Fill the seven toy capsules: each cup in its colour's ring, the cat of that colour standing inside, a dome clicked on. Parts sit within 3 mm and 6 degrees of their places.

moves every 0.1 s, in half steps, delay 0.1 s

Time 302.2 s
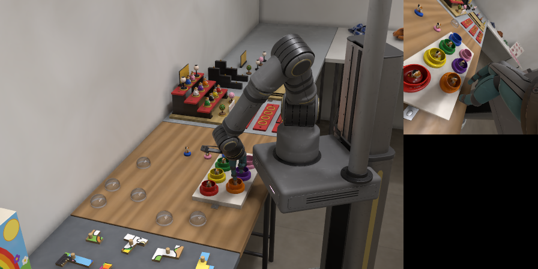C528 R525710571500600501549500587019t512518605i512561606m505537562e557599535

B512527535
B506512516
hold
hold
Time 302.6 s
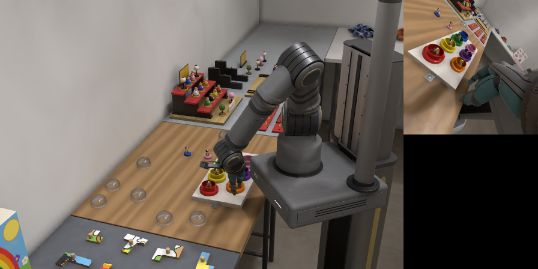C528 R523710555500600501541499591019t512518605i512561606m505537562e558599519

hold
hold
hold
hold
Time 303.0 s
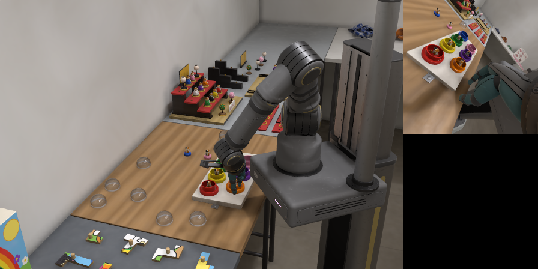C528 R523710556500600501541500591019t512518605i512561606m505537562e558599520

R490492519500508500500
R481484539500516500500
R469482569498526500500
R462484592498534500500
R456492613500540500500
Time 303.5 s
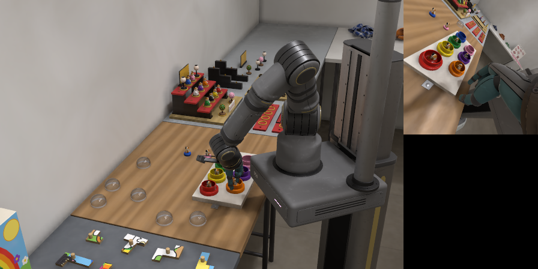C528 R521708561500600500548500588019t512518605i512561606m505537562e555599521

R454496623502544500500
R457498631502546500500
R459498632500546500500
R463498634500548500500
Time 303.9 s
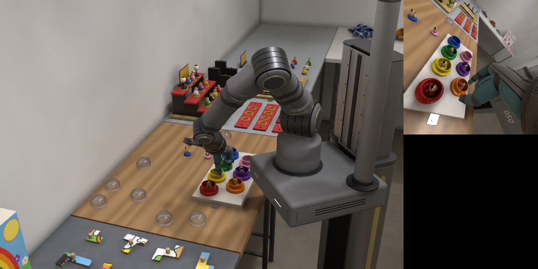C528 R513707580500600500568500573019t512518605i512561606m505537562e539604525

R467500635500546500500
R472500637502546500500
R474500639502546502500
R476500638502548502500
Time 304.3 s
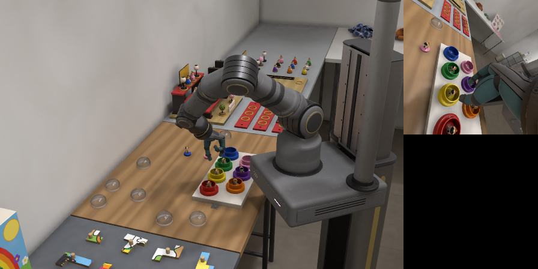C528 R507707603501600500585499552019t512518605i512561606m505537562e521612537

R480500638500546502500
R482506636500546500500
R483514633500546502500
R485538617502544502500
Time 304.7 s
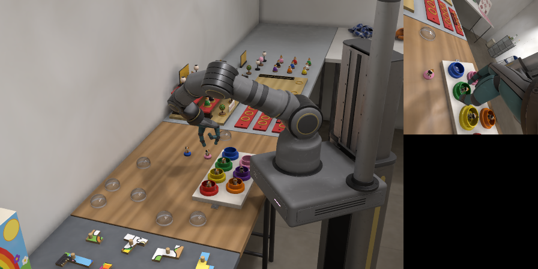C528 R504707626501600500596500527019t512518605i512561606m505537562e511622556

R488560596502542502500
R492572562500536500500
R496570533500528502500
R498548512500518502500
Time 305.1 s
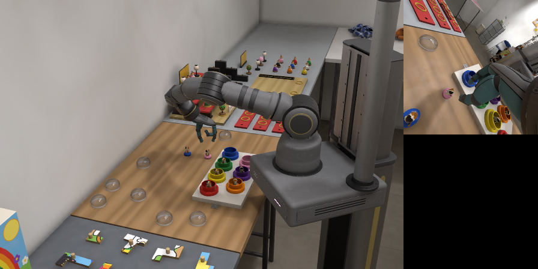C528 R501716643501600500600499502019t512518605i512561606m505537562e508637577

hold
hold
hold
hold
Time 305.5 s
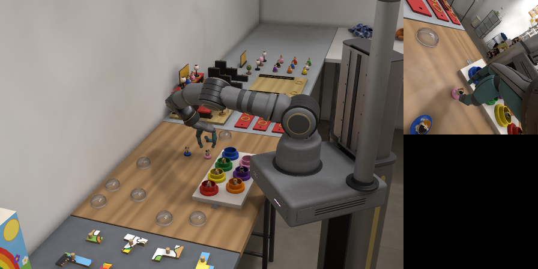C528 R501722645500600500600500494019t512518605i512561606m505537562e509643581

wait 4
R500514500t500507500i500492500
R502530500502500500500t500512500i501487500
R502536500t501505499i501494499
R502530500t501505499i501494498m500500498
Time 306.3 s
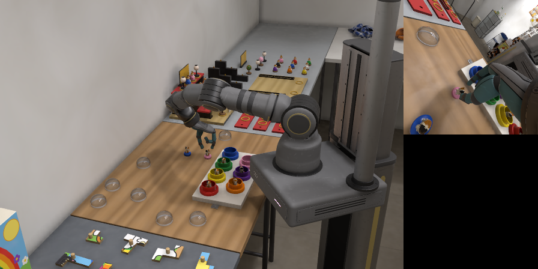C528 R501724645500600500600500494011t512523605i512555606m505537562e508644581

R500518500t500503500i500497500m500500501
Ri500497500m500500501
Rt500499500i500500499m500500501
Rt500500499i500499498m500500499
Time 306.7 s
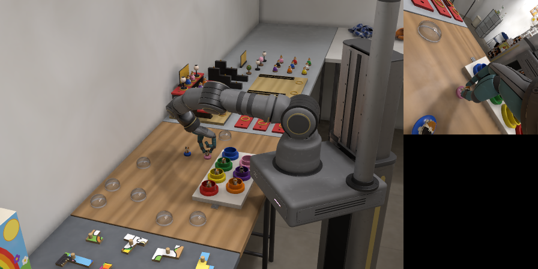C528 R501728645500600501600500494004t513527605i513550606m505537562e508646582

Rt500504499i500496499m500500497
hold
hold
Rm500500499
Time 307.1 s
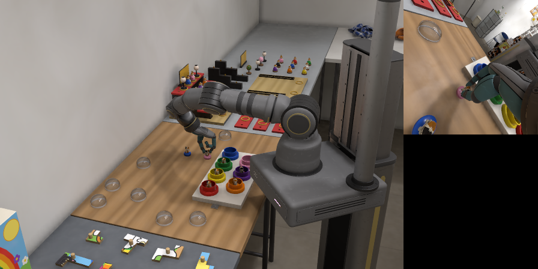C528 R501728645500600501600500494004t513527604i513549605m505537560e508646582

Rm500500499
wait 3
R502500500
hold
hold
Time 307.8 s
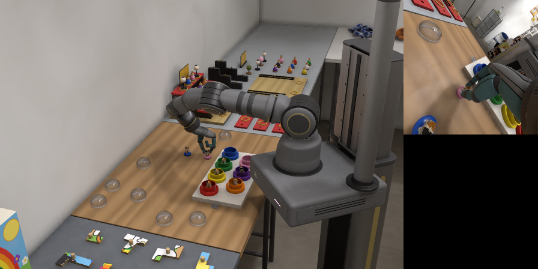C528 R502728645500600501600500494003t513527605i513549605m505537559e508646582

hold
R500478498
R503456496500498500500
R518428485
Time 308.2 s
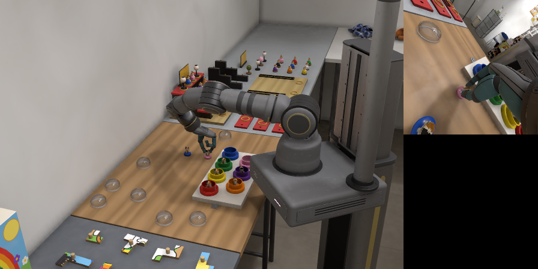C528 R502726645500600501600500494003t513527605i513549605m505537559e508646582

R539418473500496500500
R567426457
R589446442500496498500
R606470432
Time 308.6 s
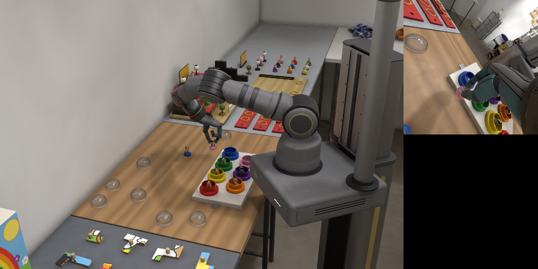C528 R509714640499600501600501496003t513527605i513549605m505537559e508634575

R611488427498496498500
R611498427
R604506432500496498500
R587512444500496498500
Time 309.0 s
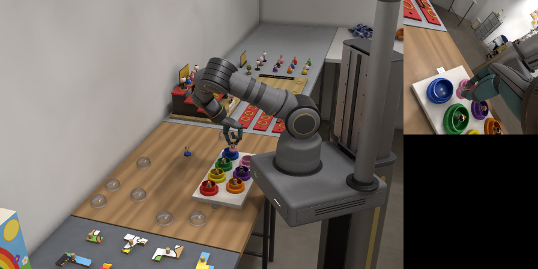C528 R527712629500600500600500498003t513527605i513549605m505537559e511621563

R565518457
R539514475
hold
hold
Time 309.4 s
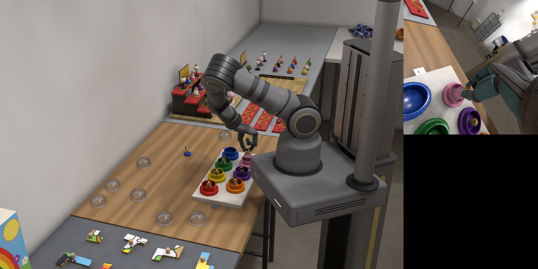C528 R538714622500600500600500499003t513527605i513549605m505537559e513617559

hold
R498500500
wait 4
R499520504
R499538506
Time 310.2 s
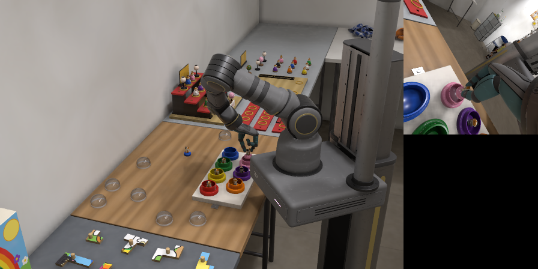C528 R538714622500600500600500499003t513527605i513549605m505537559e513617559

R499548506
R501540504
R500526502
hold
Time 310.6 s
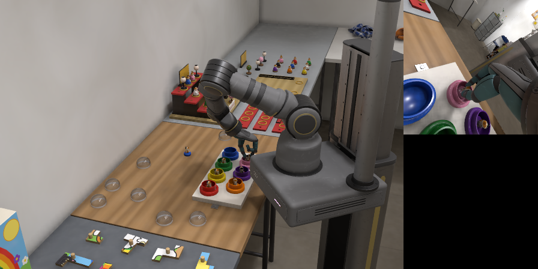C528 R538721623500600500600500499003t513527605i513549605m505537559e511622561

R500504500500500502500
Rt501504499
hold
Rt501503499i500498499
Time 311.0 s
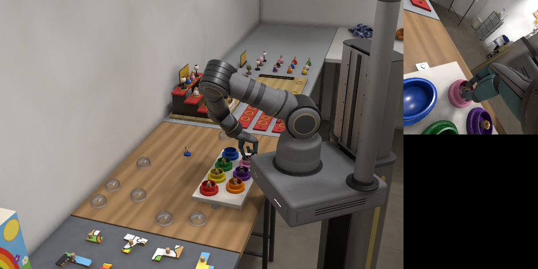C528 R538722623500600500600500499003t513527605i513549605m505537559e511622562

Rt500501500i500499500
R498498500t500499500i500501500
Rt500498500i500501500
Rt500498500i500502500
R500500500t500497500i500503500
hold
Rt500498500
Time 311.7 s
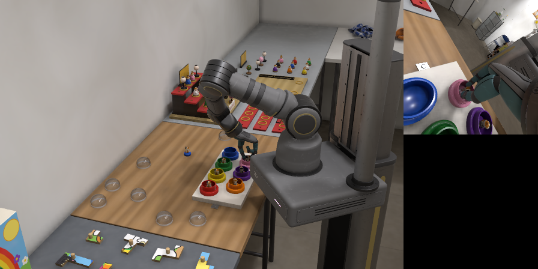C528 R538722623500600500600500499007t512525605i513551605m505537559e511622562

Rt500498500i499502500
Ri499503500
R500496500t500498500
R500492500t500497500
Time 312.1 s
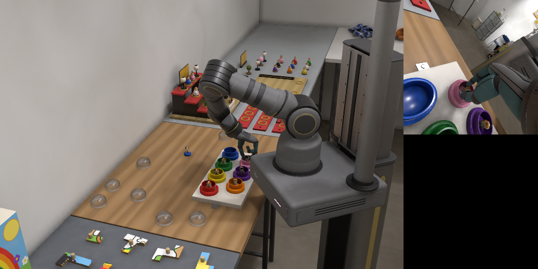C528 R538722623500600500600500499008t512524604i513552605m505537559e511622562

R498490500i499503501
R498492498t500499500
Rt500501500i500501500m500500502
Rt500502500
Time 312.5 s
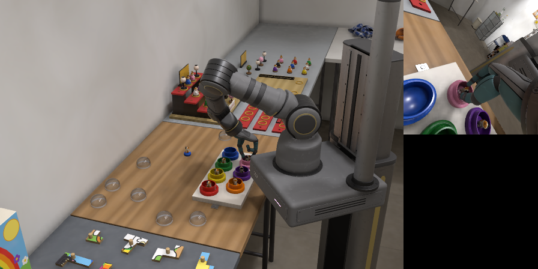C528 R538721623500600500600500499012t512522604i512555606m505537559e511621562

hold
Rm500500502
R500496500t500497500i500503500
R498482502500498500500t500494500i500506500
R494468503500492500500
R481466509500482498500
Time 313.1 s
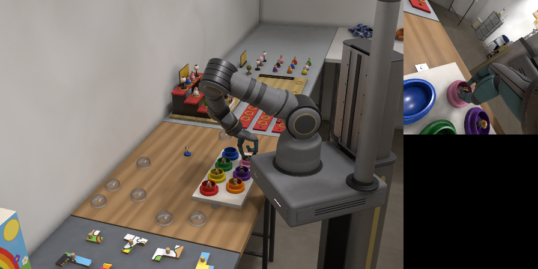C528 R538720623500600500600500500014t512521604i513558605m505537562e511621561

R468472516500472498500
R455482524500462498500
R447488527500456500500
R443494528500454500500
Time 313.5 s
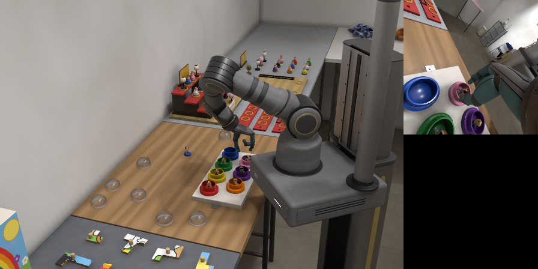C528 R535715624500600500599500510019t512518604i513561605m505537562e513618558

R441496530500454500500
R441498530500454500500
R443498530502454500500
R443500530502454502500
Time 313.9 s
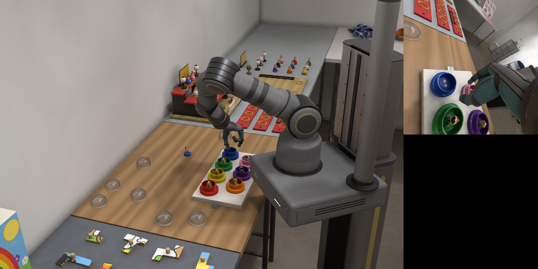C528 R524714630501600500592500539019t512518604i513561605m505537562e512619557

R443500530500454502500
R443500530500454500500
R443498530500456500500
R443500530500456500500
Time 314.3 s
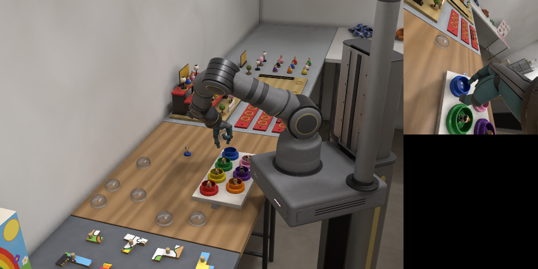C528 R515714635500600500578500562019t512518604i513561605m505537562e512619556

R441500530500454500500
R443500530500454500500
R443498530500454502500
R443500530500454502500
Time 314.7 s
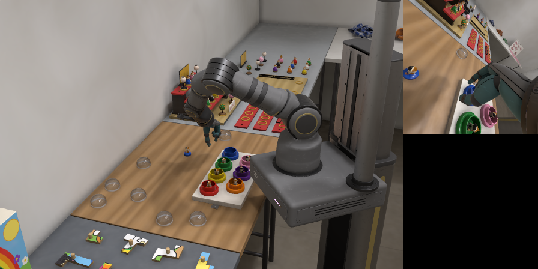C528 R505714640501600500559500581019t512518604i513561605m505537562e512620558

R443500530500454502500
R443502530502454500500
R443504530500454500500
R443508528500454500500
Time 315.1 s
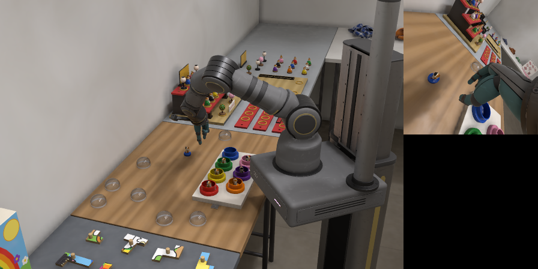C528 R496714645500600500535500594019t512518604i513561605m505537562e512619562

R445512527500454500500
R451520525500456502500
R456526522500460502500
R470530516500466502500
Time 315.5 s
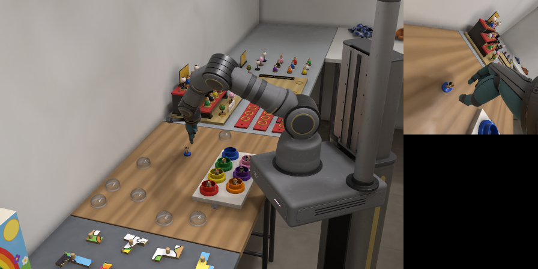C528 R486716649501600500509500600019t512518604i513561605m505537562e512620568

R481528511500472500500
R491520505500482500500
hold
hold
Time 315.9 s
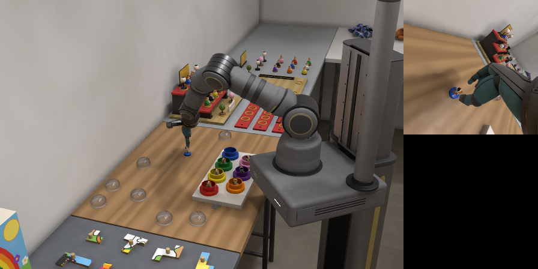C528 R482721652500600500491500600019t512518604i513561605m505537562e513622573

hold
hold
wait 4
R500516500t500506500i500495500
R500530500t500511500i500489500
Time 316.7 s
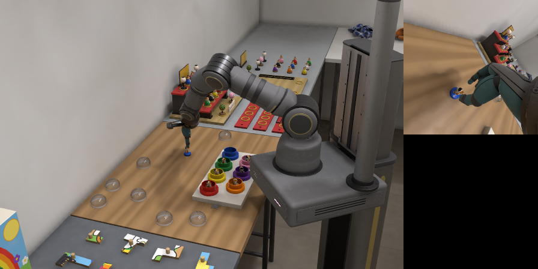C528 R482722652500600500490500600019t512518604i513561605m505537562e513622573

R500538500t500512500i500488500
R500532500t501503499i501497499
R500518500t501503499i501497499m500500498
Rt500498500i500499500m500500501
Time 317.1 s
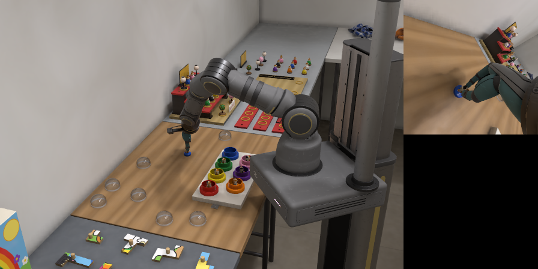C528 R482727652500600500490500600004t513527604i513551605m505537562e511626574

Rt500502500i500496500m500500499
Rm500500499
Rm500500497
Rt500503499
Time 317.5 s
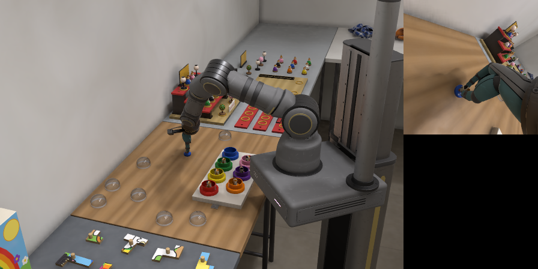C528 R482728652500600500490500600004t513527604i513550605m505537560e511627574

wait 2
R500478500500504500500
R506454497500510500500
R521428493500520500500
R544418484500530500500
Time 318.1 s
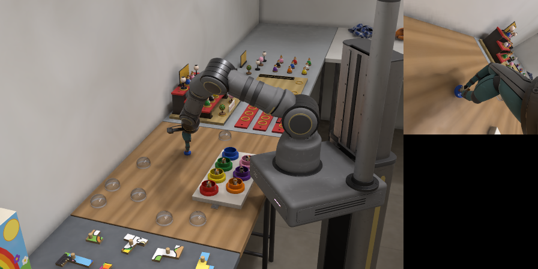C528 R482725652500600500492500600004t513527604i513550605m505537559e511625573

R575428474500540500500
R600446465500546500500
R620470460500548500500
R625488457500548498500
